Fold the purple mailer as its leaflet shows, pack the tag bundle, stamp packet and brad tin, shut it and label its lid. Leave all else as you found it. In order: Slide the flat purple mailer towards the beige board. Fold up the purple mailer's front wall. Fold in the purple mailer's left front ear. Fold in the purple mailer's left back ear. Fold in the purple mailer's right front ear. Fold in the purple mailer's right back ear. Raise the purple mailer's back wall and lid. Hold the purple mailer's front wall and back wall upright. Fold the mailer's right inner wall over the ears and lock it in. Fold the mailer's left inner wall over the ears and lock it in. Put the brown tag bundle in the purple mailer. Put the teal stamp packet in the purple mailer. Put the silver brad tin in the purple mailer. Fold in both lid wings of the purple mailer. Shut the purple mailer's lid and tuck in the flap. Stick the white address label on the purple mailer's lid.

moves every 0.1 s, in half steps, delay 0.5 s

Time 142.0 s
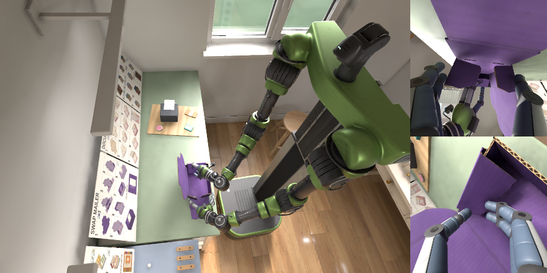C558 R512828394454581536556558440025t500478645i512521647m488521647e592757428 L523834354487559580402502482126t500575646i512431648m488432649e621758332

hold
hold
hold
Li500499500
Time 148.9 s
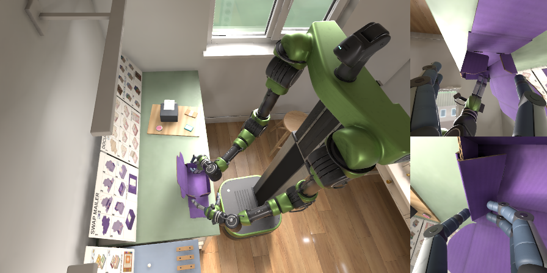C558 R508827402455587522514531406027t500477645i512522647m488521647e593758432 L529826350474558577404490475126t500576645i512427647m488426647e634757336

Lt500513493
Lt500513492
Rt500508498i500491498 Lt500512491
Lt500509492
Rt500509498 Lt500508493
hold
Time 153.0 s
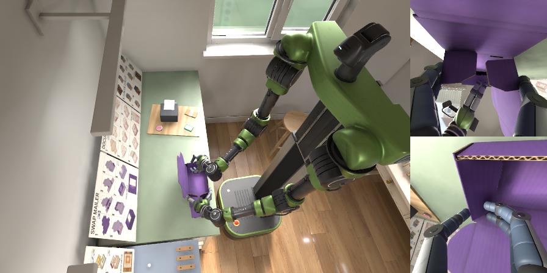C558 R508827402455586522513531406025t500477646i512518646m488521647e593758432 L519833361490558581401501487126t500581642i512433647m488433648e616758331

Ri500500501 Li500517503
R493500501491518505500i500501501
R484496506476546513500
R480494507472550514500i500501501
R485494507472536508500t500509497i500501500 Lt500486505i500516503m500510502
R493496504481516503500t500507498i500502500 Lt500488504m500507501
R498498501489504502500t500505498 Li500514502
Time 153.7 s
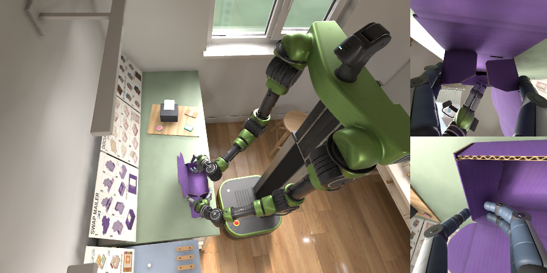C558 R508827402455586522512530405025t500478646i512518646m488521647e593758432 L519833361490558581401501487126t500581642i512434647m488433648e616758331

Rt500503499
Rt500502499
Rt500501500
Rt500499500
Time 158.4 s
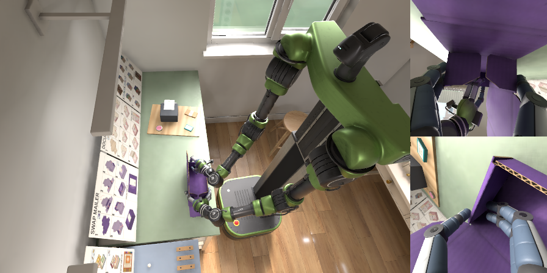C558 R508830405457577548544564436026t500478645i512521647m488521646e588756426 L519834362492559581401501489122t500576645i512437648m488437649e616758331

L503500500
L503500497t500498501
L504498489
L504496478
L506496461
L504498446t500500499i500495499m500496500
Ri500496499 L496500435i500493498m500493498
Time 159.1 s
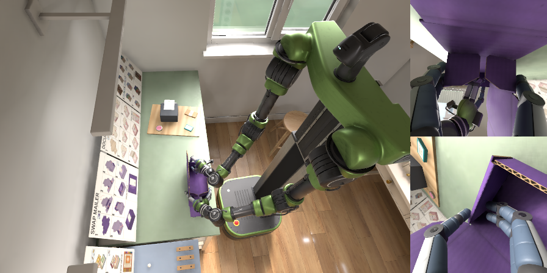C558 R508830405457577548544564436026t500478645i512521647m488521646e588756426 L519834362492558581401501489124t500576645i512435649m488435649e616758331

L482504439500498500500t500501500i500493498m500493498
Rt500503499 L458510454m500495498
L444516475i500497499
L444520488
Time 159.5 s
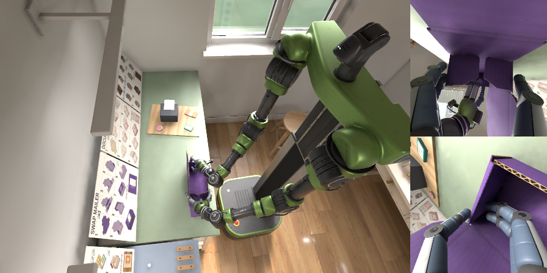C558 R508830405457577548544564436026t500478645i512521647m488521646e588756426 L520834358492559581401501489122t500575646i512435649m488435649e615758330

L459524496m500499500
R501500502 L476524500
L489520502
Rt500504500i500497499
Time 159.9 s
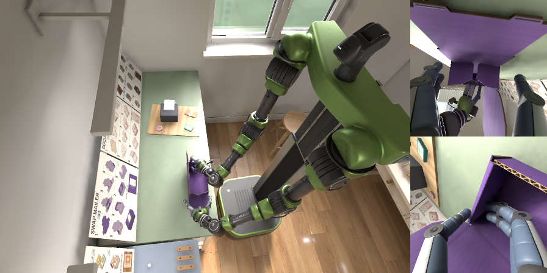C558 R508830405457577548544564436026t500478645i512521647m488521646e588756426 L516835349491558581401501488126t500576646i512428647m488428647e607757327

L501510502
Li500504502
Rt500503499 Li500505502
Li500507503
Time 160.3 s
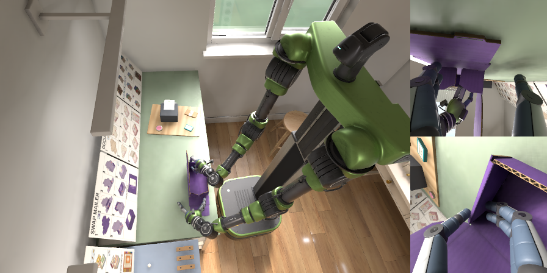C558 R508830405457577548544564436026t500478645i512521647m488521646e588756426 L509838348491558581401502488126t500576646i512424646m488426647e598755325

hold
R504498502503498497500 Li500508503
R507496502507492496500 Li500509503
R508494501511484491500i500497499 Li500510504
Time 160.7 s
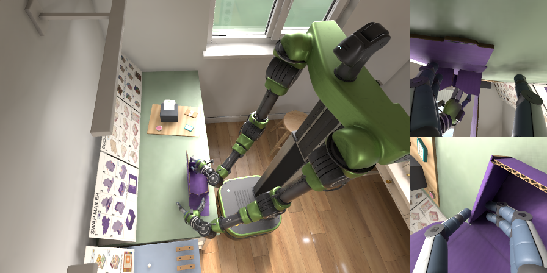C558 R508830405457577548543564436025t500478646i512521647m488521646e588756426 L508839348492558581401504488126t500576646i512422645m488426647e596755324

R510492499514478488500 Li500511504
R507494496520476483500 Li500512504
R508498493525478483500
R505504496527482485500 Li500513505
R504510499522486489500 Li500513505
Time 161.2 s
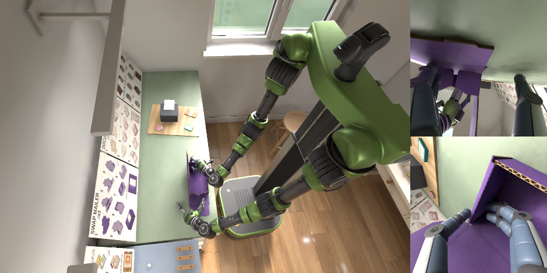C558 R509830405457576548546564439026t500478646i512521647m488521646e589757426 L508839348492558581401504488126t500576646i512422645m488426647e596755324

R503514500516490491500 Li500514505
R503516503512494495500t500505498i500495498 L504506502
R502518506t500507498i500495499 Li500515505
R501518507t500509498i500495499 Li500515505
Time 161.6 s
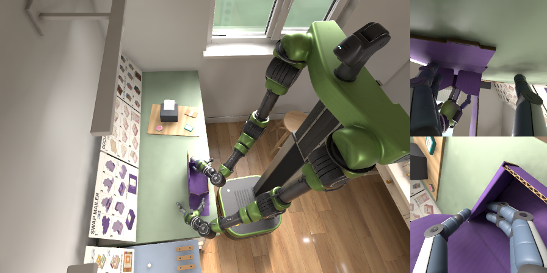C558 R510829405458575551558566452027t500477646i512522647m488521646e590757427 L508839348493558581401504488126t500576646i512423645m488426647e596755324

R499518508t500511497 Li500516505
R499518508t500512497
Rt500514497i500497500
R498518510t500515497i500497501 Li500516506
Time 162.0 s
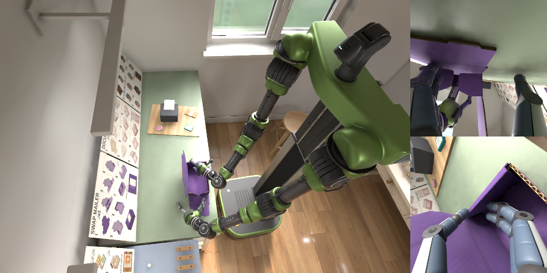C558 R510830404458571556563568461031t500473646i512521646m488521646e588756424 L508839348493558581401505488126t500576646i512423645m488426647e596754324

R498518510500498494500t500517497i500498501
Rt500518496 Li500517506
Rt500519496i500499501 Li500517505
Rt500520495
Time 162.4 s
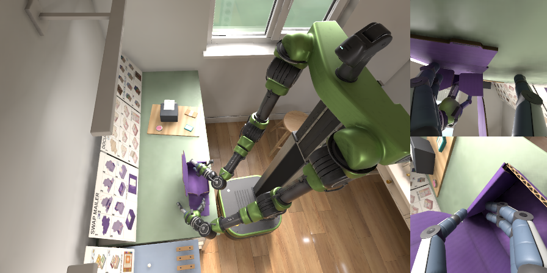C558 R511830404457571557562568461032t500471646i512520645m488521646e588756423 L509839347493558581401505488126t500576646i512424646m488426647e596754324

Rt500521495i500499502 L500502503
Rt500522495 L500492503i500517505
Rt500523494i500499502 L507482502
Rt500524494i500500501 L519476497
Rt500525493 L535472501498498507500i500507502
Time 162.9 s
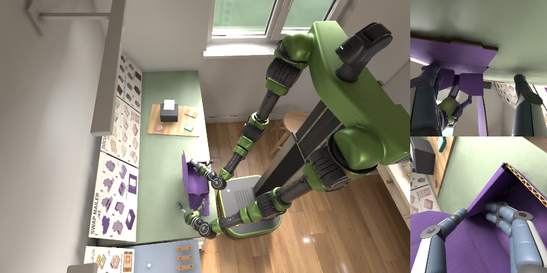C558 R511830404458571557562568461031t500472646i512520646m488521646e588756423 L509839347493558581401505488126t500576646i512425646m488426647e596754324

Rt500525493i500500501 L555470508499494508500i500491498
Rt500525492 L567466519499488511500i500486496
Rt500526492 L571464523498484513500
L573464526498482513500i500493497
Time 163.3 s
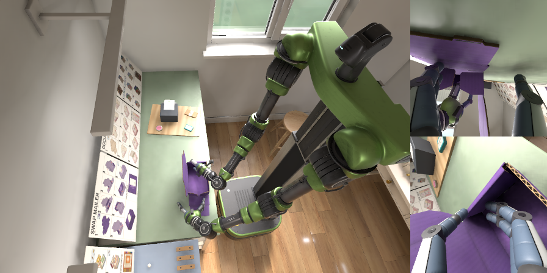C558 R511830404458571557562568461030t500473646i512520647m488521646e588756423 L509837347492558581401503488126t500576646i512438650m488426647e600756325

Rt500527491 L573464526498482513500
Rt500527491 L562470523501484510500
L538480517501490507500
Rt500528490
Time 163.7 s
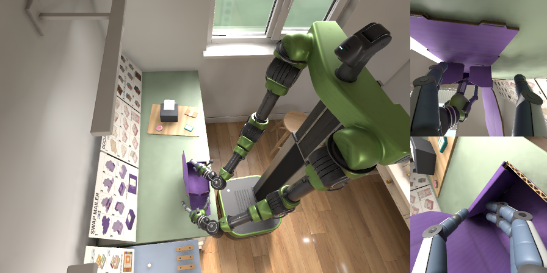C558 R510830404458570557562568462030t500474646i512521647m488521646e588756423 L518832348486559580401498484126t500576646i512431649m488426647e617758331

hold
Rt500528490i500498500
hold
hold
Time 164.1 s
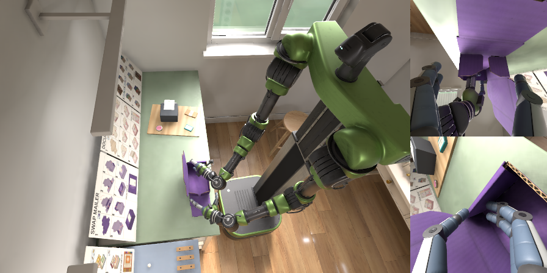C558 R510830404458570557562568462029t500475646i512522647m488521646e588756423 L529827352474559577404491475126t500576646i512426647m488426647e635757336

Rt500529489
L497502500
L494502500
Ri500497500
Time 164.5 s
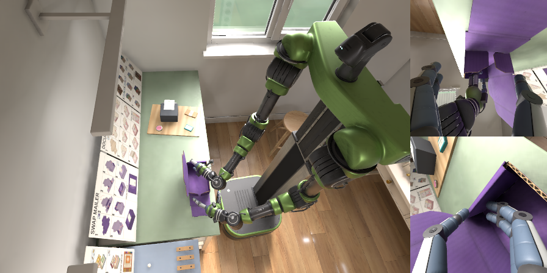C558 R510830404458570557562568462029t500475646i512522647m488521646e588756423 L530826353473558577404490474126t500576646i512426647m488426647e636757336

hold
Rt500529489
hold
hold
Rt500529488 Lt500513493i500501500
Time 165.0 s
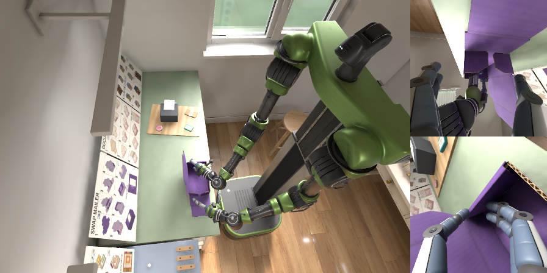C558 R510830404458570557562568462029t500475646i512522647m488521646e588756423 L530826352473558577404490474126t500576646i512426647m488426647e636757336

Ri500496499
Lt500513492i500501500
Lt500512491
Ri500495500 Lt500512491
Lt500510492
Ri500494500 Lt500506495
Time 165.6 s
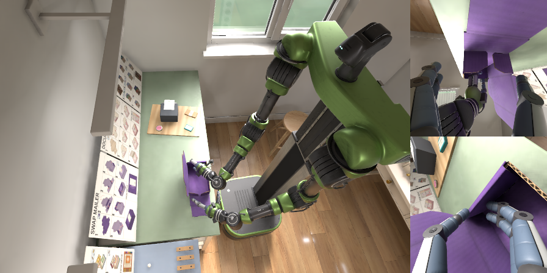C558 R510830404458570557562568462029t500476646i512522647m488521646e588756423 L530826352473558577404490474126t500585641i512427647m488426647e636757336

Lt500505496
hold
Ri500493500 Lt500502498
Lt500501499
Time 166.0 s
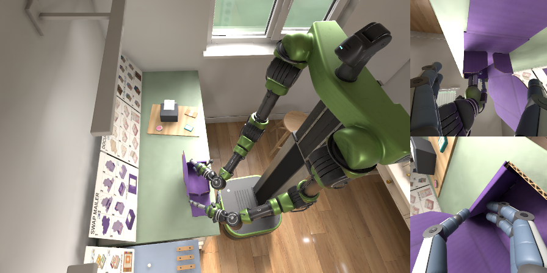C558 R510830404458570557562568462028t500476646i512523646m488521646e588756423 L530826352473558577404490474126t500599631i512428647m488426647e636757336

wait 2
Ri500493499 L494518529500496500500
L488536556500494500500
Ri500492499 L483544565
L476538555
L472526535500506494500
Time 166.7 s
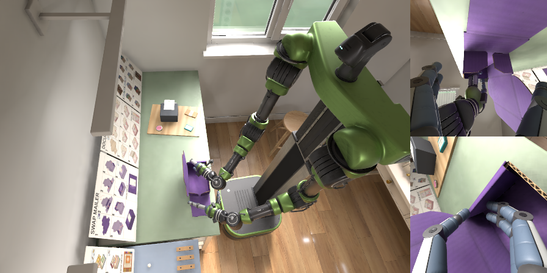C558 R510830404458571557562568461028t500476646i512522647m488521646e588756423 L530826352473558577404490474126t500604626i512428647m488426647e636757336

Rt500528489 L469516522501514489500
L468508515503520485500
Ri500491498 L468502512501522483500
L470500508501518486500
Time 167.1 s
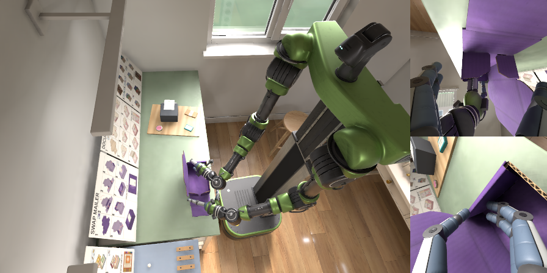C558 R510830404458571557562568461028t500476646i512522647m488521646e588756423 L528831360471558576405490471126t500604626i512428647m488426647e634758334

L471498504501512492500
L480498501500506494500
Lm500500499
Ri500490498 Lm500499499
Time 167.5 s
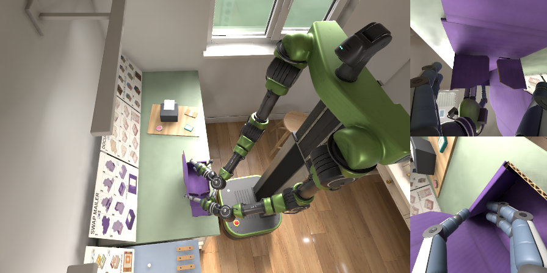C558 R510830404458571557562568461028t500476646i512522647m488521646e588756423 L524834364480558579402496479126t500604626i512428647m488426647e624758332

L497500500m500499499
Lm500502500
Lm500504501
Lt500468519i500502500m500503501
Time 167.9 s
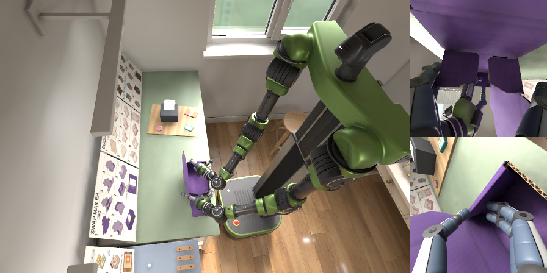C558 R510830404458571557562568461028t500476646i512522647m488521646e588756423 L520834365488559580401501485126t500604626i512428647m488425646e618758332

Ri500489498 L496500501t500468520i500503501m500505502
Lt500470516i500506502m500508503
Lt500480508i500511503m500513504
L500502503500502500500t500484507i500512504m500514505
Lt500488505m500511504
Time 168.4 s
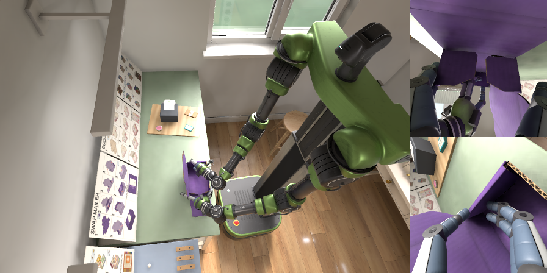C558 R510830404458571557562568461028t500476646i512522647m488521646e588756423 L520833365489559580401501485126t500603627i512427647m488426646e618758331

Ri500488497 Lt500489504
Lt500487505i500512503m500511503
Lt500485505i500513503m500512503
L504502505
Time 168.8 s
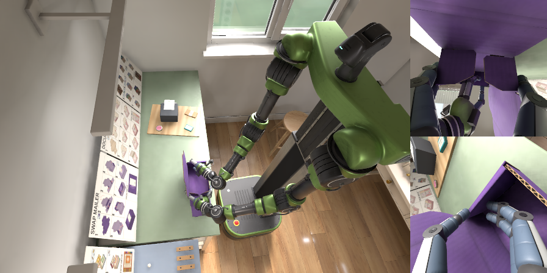C558 R510830404458570557562568462028t500476646i512522647m488521646e588756423 L519833365489559580401501485126t500576644i512430647m488429647e617758331

hold
L504502505
Rt500528490i500487497 L501504504t500491503i500511503m500510503
R501522510502496496500 Lt500492503
R502526511503494495500 Li500511503
R502528511508494493500i500486496 Lt500492503
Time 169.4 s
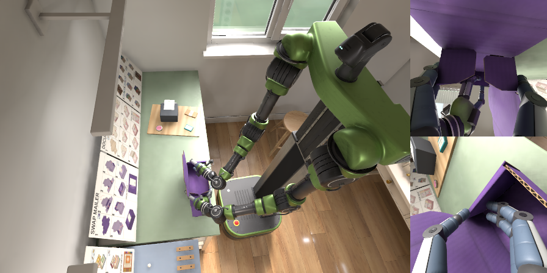C558 R510830404458570557562568462028t500476645i512522647m488521646e588756423 L520833365489559580401502485124t500573646i512432648m488431647e618758331

R502528511509496495500
R501528513508498493500
hold
Rt500529489
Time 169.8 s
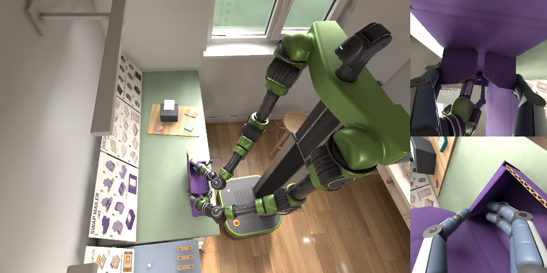C558 R510830404457570557562569462028t500476646i512523647m488521646e588756423 L520833365489559580401501485122t500572646i512434648m488433648e618758331

Ri500486496
hold
hold
R501520513485488492500t500529488
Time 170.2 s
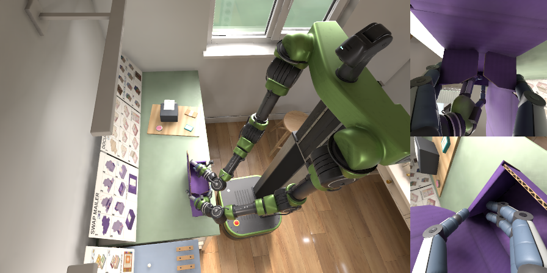C558 R510830404457567560562571465029t500475646i512522647m488521646e586755420 L520833365489559580401501485122t500573646i512434649m488434648e618758331

R503510513467482492500t500530488i500485496
R503502513451480492500
R504494510445486495500
R502490506445496498500 Lt500492503i500512503
R501486502448506501500
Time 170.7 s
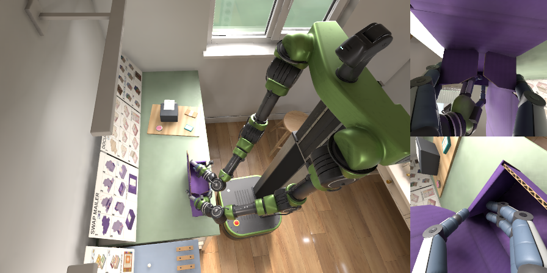C558 R510830404457568559562570464029t500475646i512522647m488521646e587755422 L520833365489559580401502485122t500573646i512434649m488434648e618758331

R500486497461524510500t500525489
R500486494476538513500i500490496
R499488493489534512500t500520490 Li500513503m500511503
R500498497497522505500t500501500i500505501
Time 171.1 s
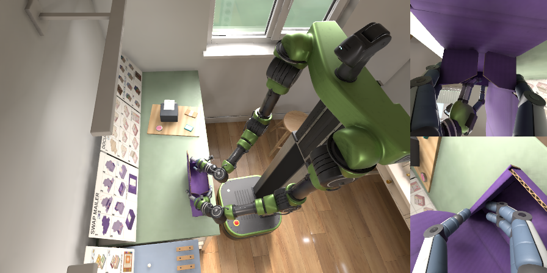C558 R510829405454582534565557450023t500479645i512519647m488521646e598758437 L520833365489559580401502485122t500572646i512434649m488433648e618758332

Rt500482508i500510503
Rt500479509i500510503
Rt500482506i500507502
hold
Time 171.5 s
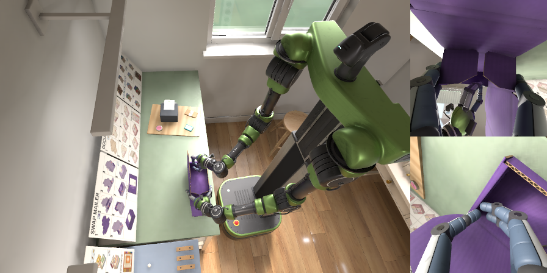C558 R510826404454585527552550431000t500501636i512509643m488521646e598758438 L520833365490559580401502486122t500573646i512434649m488433648e618758331

R502494499t500502501i500496500m500495500 Lt500496502i500506502m500505502
R505486493t500503500i500496500 L503502500t500499500i500499500m500499500
R508482488493490495500t500504500i500496500m500495500 Lt500501500i500498500m500499500
R510486484481474484500t500504500i500496500m500495500 L503502497
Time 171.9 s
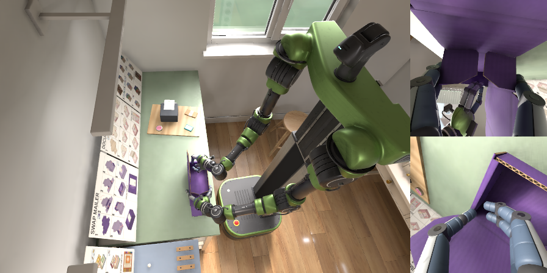C558 R510826404455584529549551429021t500482644i512519646m488521646e597758436 L520833365490559580401502486122t500573646i512434649m488434648e618758331

R511490480471458475500i500496500m500495500 L503502495
R511492480465448469500t500504500i500496500 L505502493t500499501
R512496471451466465500t500502499i500498499m500498499 L504500483t500498501
R508504461432502458500t500502500i500498500m500499500 L507496465m500501501
